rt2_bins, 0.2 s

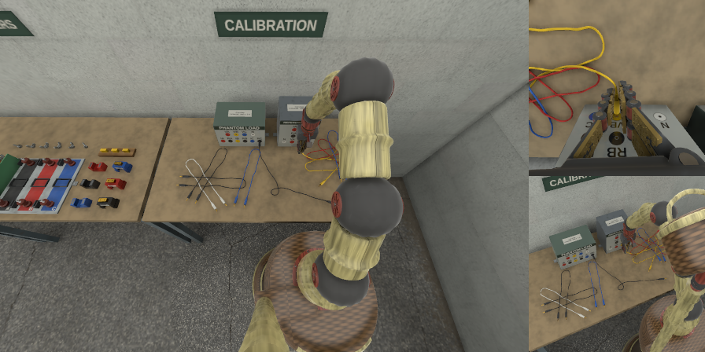R 642 -72 59, 9 -1 -100, 5 100 0, 8. Base. Camera 42 185 925, 46 -5 -88, -10 -100 0

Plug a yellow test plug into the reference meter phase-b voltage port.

0 130 127 128 128 128 128 255 128 128 128
